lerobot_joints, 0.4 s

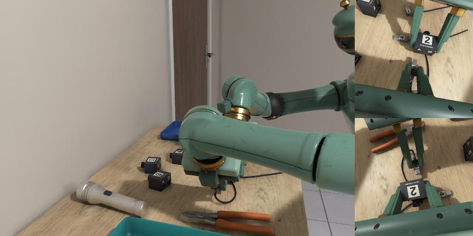R joints 106 -17 -66 69 -131 91 -35, 541 256 833, 2 57 -82, 100 -3 1, 45. L joints 137 73 -109 96 -75 94 -102, 557 320 827, -3 -62 -78, -100 5 0, 14. Torso joints 72. Camera 448 946 1153, 29 -92 -26, -95 -30 -3
{"right_j1.pos": 105.8, "right_j2.pos": -16.6, "right_j3.pos": -65.9, "right_j4.pos": 68.8, "right_j5.pos": -131.5, "right_j6.pos": 90.8, "right_j7.pos": -34.9, "right_grip.pos": 40, "left_j1.pos": 137.4, "left_j2.pos": 72.6, "left_j3.pos": -109.5, "left_j4.pos": 96.0, "left_j5.pos": -75.1, "left_j6.pos": 94.2, "left_j7.pos": -102.1, "left_grip.pos": 13, "t1.pos": 71.8}

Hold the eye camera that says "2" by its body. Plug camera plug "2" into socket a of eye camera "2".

{"right_j1.pos": 108.4, "right_j2.pos": -21.4, "right_j3.pos": -67.2, "right_j4.pos": 56.8, "right_j5.pos": -129.5, "right_j6.pos": 85.5, "right_j7.pos": -33.7, "right_grip.pos": 31, "left_j1.pos": 135.1, "left_j2.pos": 64.6, "left_j3.pos": -109.9, "left_j4.pos": 82.5, "left_j5.pos": -75.0, "left_j6.pos": 101.1, "left_j7.pos": -114.9, "left_grip.pos": 0, "t1.pos": 72.9}
